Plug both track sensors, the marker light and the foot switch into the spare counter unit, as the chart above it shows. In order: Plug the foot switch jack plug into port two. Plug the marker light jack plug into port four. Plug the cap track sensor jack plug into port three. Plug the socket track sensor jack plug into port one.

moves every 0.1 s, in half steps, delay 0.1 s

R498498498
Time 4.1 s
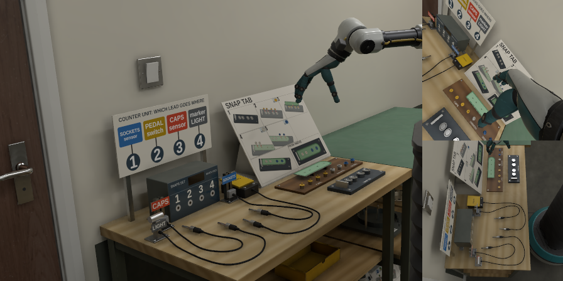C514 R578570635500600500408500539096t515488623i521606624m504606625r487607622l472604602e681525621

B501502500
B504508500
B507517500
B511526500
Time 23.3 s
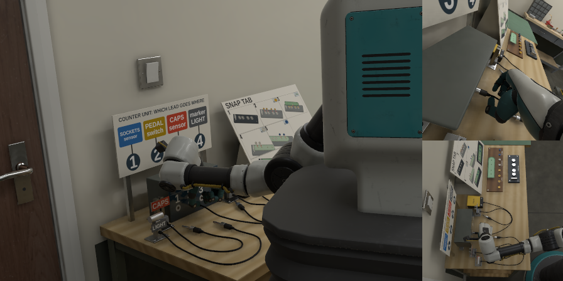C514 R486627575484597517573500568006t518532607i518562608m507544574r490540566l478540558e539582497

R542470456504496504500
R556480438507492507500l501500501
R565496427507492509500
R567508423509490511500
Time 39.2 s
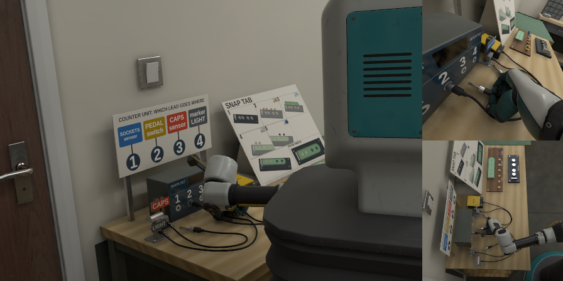C514 R500638575471593523562500578000t518537605i521554606m506544571r490540563l479539557e561591494

R504482498i500493497m500500497r500500497l501501498
R502468498500502500500t500505498i499495498m500500497r500500497l501500498
R506456499500504498500t501502499i499497499m500500497r500500497l500500498
R521444504498512496500t501503499m500500497l500500498
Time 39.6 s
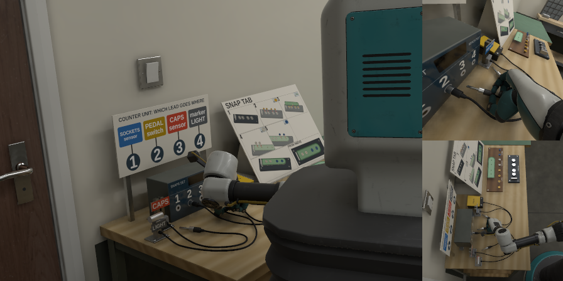C514 R500633575471593523563500577000t517537605i519554607m506544568r490540560l479540555e562591495

R541442510495520494500m500500497r500501498l500500498
R560466520495524494500i501496499m500500497r500501498l500501498
R569496527495526494500t501505498i501495498m500501498
R543518528495518494500i501496498m500501498r499501498l500501499
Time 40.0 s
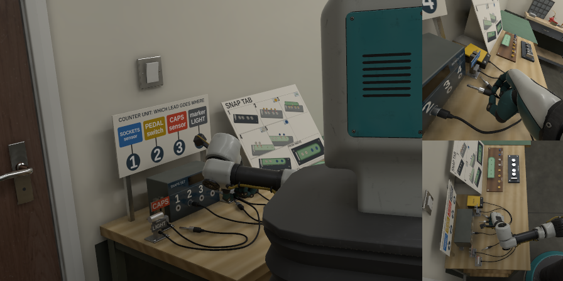C514 R512627579478595524574500567000t517536606i519554608m506544564r491541558l479540552e567589501

R506524523498508498500t501504498i500496498l500501499
R484518518t501505498r499501499
R485508512r500502500
R489500507m500500501
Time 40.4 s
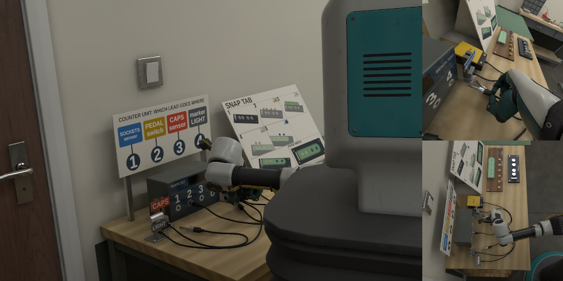C514 R512631583480595524577500564000t517536606i519554608m506545563r490542556l478541551e564587503

Rr500501500
R498496500
hold
hold
hold
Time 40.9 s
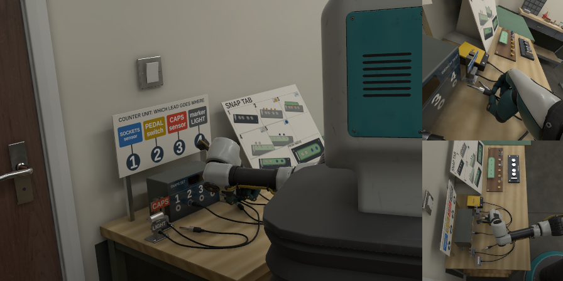C514 R511631584480595524577500564000t517536606i519554608m506545564r490543557l478541551e562587503

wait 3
R498496500498498496500
R494494503495494494500
R490492505495492494500
R490492505495492494500
R485492510
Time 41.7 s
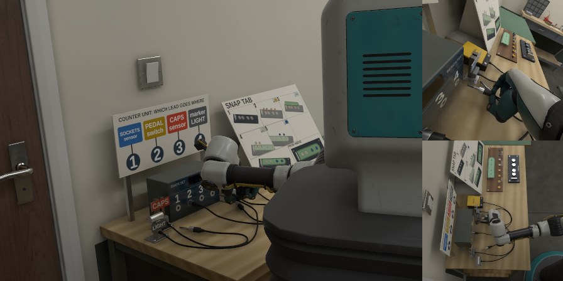C514 R509631585482596520574499567000t517536606i519554608m506545564r490543557l478541551e559586505

R483494514
R483496512
R487498509
R487496509
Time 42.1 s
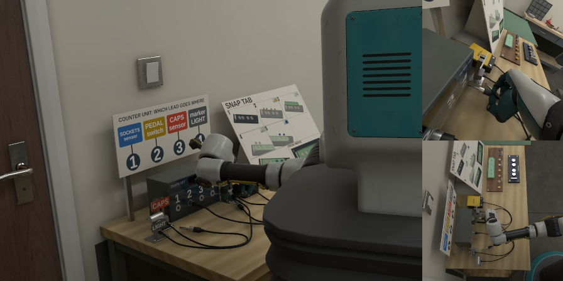C514 R506631588483597519573499568000t517536606i519554608m506545564r490543557l478541551e555584506

R489496511
R487496511
R485496512
R483494512
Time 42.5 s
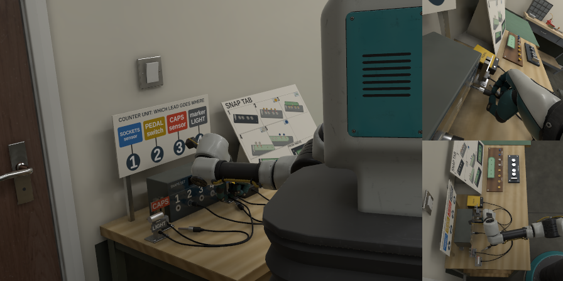C514 R504631590483597519573499568000t517537606i519554608m506545564r490543557l478541551e550582507

R481492512i501495497
R483494510t502506498i501494497m500500499
R483494510t502507497i501493496r500500499
R479492512t503508497i502492496
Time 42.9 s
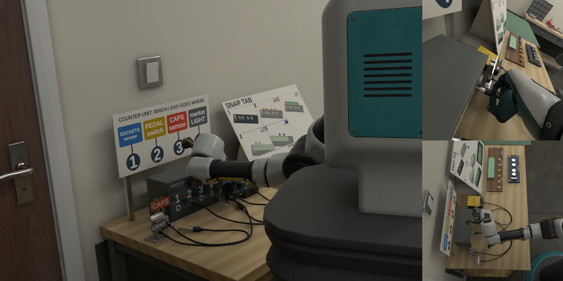C514 R502631592484597519574499568000t515537606i519555608m506545563r490543557l478541551e547580508

R477492514t503509496i502491495
R479492514
R481492510i501490494
hold
